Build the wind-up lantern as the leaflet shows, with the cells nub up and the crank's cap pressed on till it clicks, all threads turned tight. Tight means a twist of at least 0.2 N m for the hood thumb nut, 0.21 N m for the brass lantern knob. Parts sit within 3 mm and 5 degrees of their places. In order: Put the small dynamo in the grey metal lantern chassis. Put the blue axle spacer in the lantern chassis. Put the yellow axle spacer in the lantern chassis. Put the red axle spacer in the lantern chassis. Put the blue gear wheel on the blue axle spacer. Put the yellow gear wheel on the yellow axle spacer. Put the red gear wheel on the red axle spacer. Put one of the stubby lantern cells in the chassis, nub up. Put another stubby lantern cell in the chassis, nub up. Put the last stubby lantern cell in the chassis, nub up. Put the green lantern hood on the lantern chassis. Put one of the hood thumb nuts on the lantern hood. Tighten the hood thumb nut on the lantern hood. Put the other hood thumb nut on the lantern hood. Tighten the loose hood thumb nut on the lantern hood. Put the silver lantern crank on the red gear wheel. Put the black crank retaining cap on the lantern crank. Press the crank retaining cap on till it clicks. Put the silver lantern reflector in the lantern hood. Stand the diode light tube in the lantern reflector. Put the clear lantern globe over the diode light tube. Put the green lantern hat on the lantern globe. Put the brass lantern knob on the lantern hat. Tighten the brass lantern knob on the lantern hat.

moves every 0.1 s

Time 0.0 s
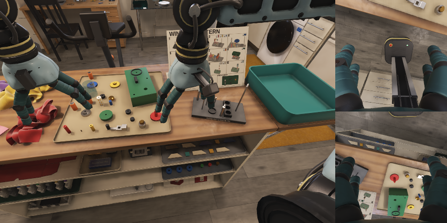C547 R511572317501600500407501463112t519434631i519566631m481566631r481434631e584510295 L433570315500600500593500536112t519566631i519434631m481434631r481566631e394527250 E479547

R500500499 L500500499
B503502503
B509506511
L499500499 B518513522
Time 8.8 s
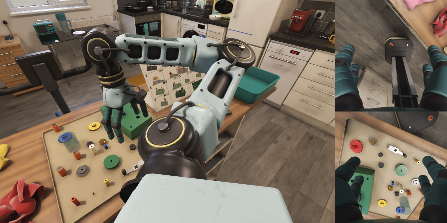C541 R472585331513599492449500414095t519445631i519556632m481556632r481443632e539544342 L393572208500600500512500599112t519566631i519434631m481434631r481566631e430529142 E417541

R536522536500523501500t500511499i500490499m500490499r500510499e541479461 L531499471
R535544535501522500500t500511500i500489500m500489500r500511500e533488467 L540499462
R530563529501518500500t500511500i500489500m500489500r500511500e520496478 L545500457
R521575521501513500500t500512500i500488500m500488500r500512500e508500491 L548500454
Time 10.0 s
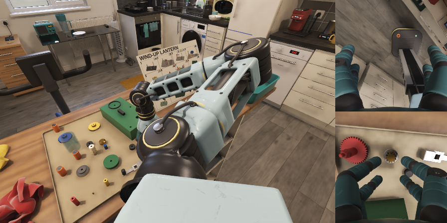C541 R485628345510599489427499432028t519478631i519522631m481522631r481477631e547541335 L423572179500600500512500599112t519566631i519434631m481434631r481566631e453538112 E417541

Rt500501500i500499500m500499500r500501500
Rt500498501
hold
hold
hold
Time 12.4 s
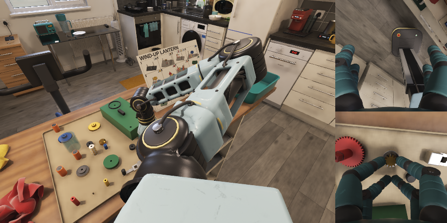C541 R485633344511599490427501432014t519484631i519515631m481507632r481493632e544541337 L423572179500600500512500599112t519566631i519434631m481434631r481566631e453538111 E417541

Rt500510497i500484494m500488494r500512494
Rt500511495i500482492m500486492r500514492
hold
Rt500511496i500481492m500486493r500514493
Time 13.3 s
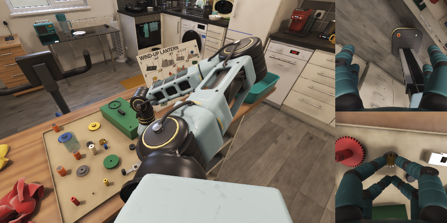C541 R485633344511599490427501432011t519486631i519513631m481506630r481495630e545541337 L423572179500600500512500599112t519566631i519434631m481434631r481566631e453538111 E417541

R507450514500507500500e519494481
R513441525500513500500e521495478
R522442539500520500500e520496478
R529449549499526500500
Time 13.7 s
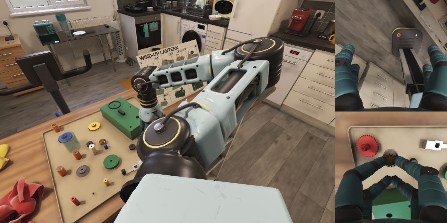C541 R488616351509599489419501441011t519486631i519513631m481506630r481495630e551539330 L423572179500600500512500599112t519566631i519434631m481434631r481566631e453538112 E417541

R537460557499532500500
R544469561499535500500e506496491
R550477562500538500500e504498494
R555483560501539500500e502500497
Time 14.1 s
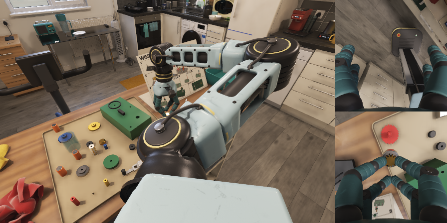C541 R500604370504599485404500473011t519486631i519513631m481506630r481495630e553538327 L423572179500600500512500599112t519566631i519434631m481434631r481566631e453538111 E417541

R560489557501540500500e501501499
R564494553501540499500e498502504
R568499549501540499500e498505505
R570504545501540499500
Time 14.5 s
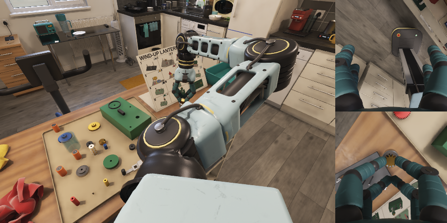C541 R517602385498599484401499511011t519486631i519513631m481506630r481495630e553539327 L423572179500600500512500599112t519566631i519434631m481434631r481566631e453538111 E417541

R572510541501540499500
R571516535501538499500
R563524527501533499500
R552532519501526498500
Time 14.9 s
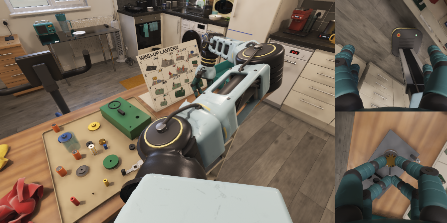C541 R541606399490599487417499555011t519486631i519513631m481506630r481495630e551543331 L423572179500600500512500599112t519566631i519434631m481434631r481566631e453538111 E417541

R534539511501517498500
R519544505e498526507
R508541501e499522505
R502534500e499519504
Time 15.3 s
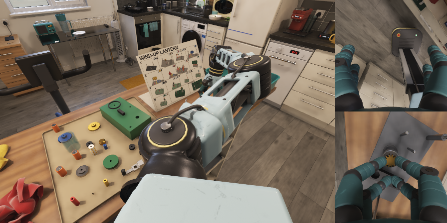C541 R549620402489599488426500567011t519486631i519513631m481506630r481495630e550551334 L423572179500600500512500599112t519566631i519434631m481434631r481566631e453538111 E417541

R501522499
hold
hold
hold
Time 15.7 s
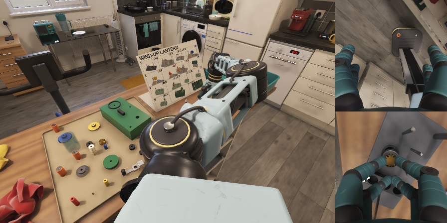C541 R550625402490599489426500567011t519486631i519513631m481506630r481495630e550553334 L423572178500600500512500599112t519566631i519434631m481434631r481566631e453538111 E417541

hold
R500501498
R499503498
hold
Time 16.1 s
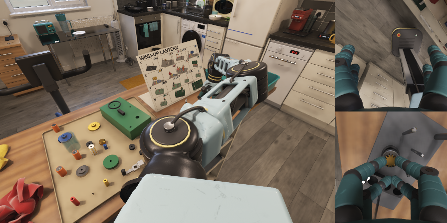C541 R549626402490599489426500567011t519486631i519513631m481506630r481495630e550554334 L423572179500600500512500599112t519566631i519434631m481434631r481566631e453538111 E417541

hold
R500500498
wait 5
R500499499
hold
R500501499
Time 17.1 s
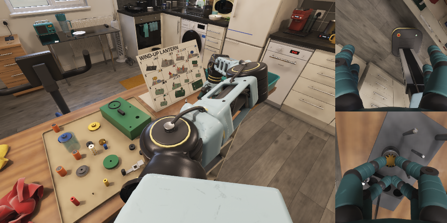C541 R549627402490599489426500567011t519486631i519513631m481506630r481495630e550554334 L423572179500600500512500599112t519566631i519434631m481434631r481566631e453538111 E417541

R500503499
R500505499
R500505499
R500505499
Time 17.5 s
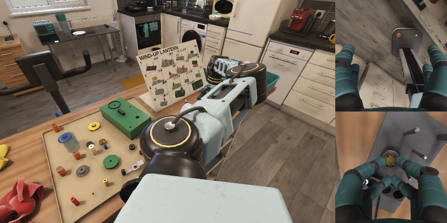C541 R549628402490599489426500567011t519486631i519513631m481506630r481495630e550555334 L423572179500600500512500599112t519566631i519434631m481434631r481566631e453538111 E417541

R500505499
hold
hold
R500500499
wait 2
Rt500506498i500491497m500493497r500507497
Rt500501500i500501500m500499500r500499500
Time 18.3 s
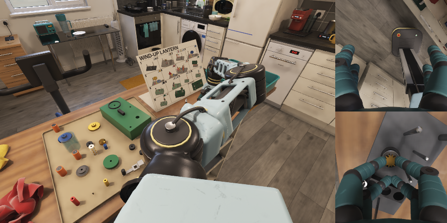C541 R549630402490599489426500567011t519486631i519513631m481506630r481494630e549555335 L423572179500600500512500599112t519566631i519434631m481434631r481566631e453538111 E417541

Rt500498500i500502500m500502500r500498500
Rt500496500i500504500m500504500r500496500
Rt500492500i500506500m500511500r500489500
Ri500506499m500511500r500489500
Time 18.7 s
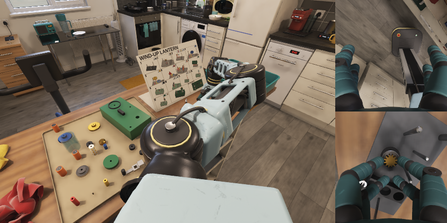C541 R549630402490599489426500567020t519481631i519517632m481510631r481489631e549555334 L423572179500600500512500599112t519566631i519434631m481434631r481566631e453538111 E417541

Rt500499500i500503499m500509500
hold
R500491499t500501500i500501500m500504500r500497500
R500477499
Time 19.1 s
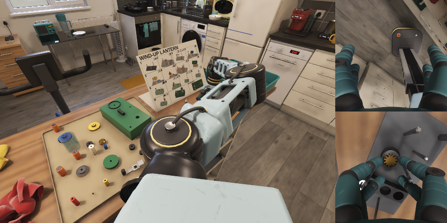C541 R549629402490599489426500567024t519480631i519520631m481519631r481481631e549555334 L423572179500600500512500599112t519566631i519434631m481434631r481566631e453538111 E417541

R496466499500496500500
R488462499500488500500r500499500
R475465498501475500500
R460470497501460500500
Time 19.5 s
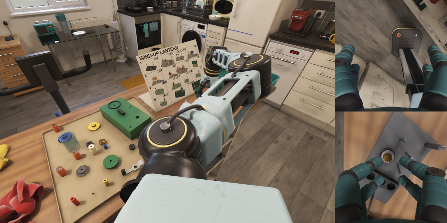C541 R546619402492599488419500559025t519479631i519521631m481521631r481479631e550549334 L423572179500600500512500599112t519566631i519434631m481434631r481566631e453538111 E417541

R448476495501449500500e495487502
R441482492501442500500e494491504
R439486489501439500500e494493504
R439489486502438500500e495494503
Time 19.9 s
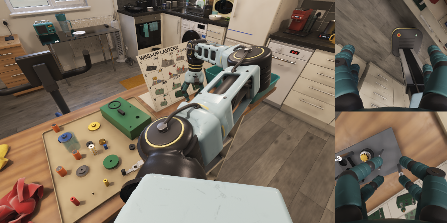C541 R527612400501599487400500495026t519479631i519521631m481521631r481479631e548545334 L423572179500600500512500599112t519566631i519434631m481434631r481566631e453538111 E417541

R440491483502438501500
R441493480501438501500
R442494478501438502500
R444495476501438502500e494502506
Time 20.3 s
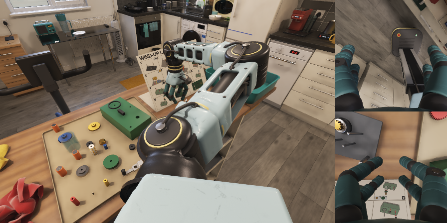C541 R510610395507599492421501439026t519479631i519521631m481521631r481479631e546543336 L423572179500600500512500599112t519566631i519434631m481434631r481566631e453538111 E417541

R446496474501438502500
R448497472501438502500
R450498470500438502500
R452498469500438502500e494505506
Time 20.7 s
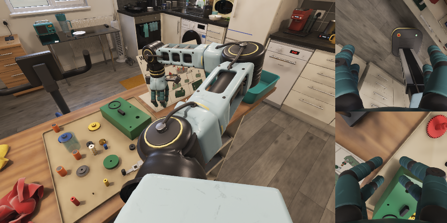C541 R491609386509600499487500401026t519479631i519521631m481521631r481479631e544543337 L423572179500600500512500599112t519566631i519434631m481434631r481566631e453538111 E417541

R455499468499438502500e493506507
R457499468499438503500e493507507
R460501468499438502500e491507508
R461501468499438502500
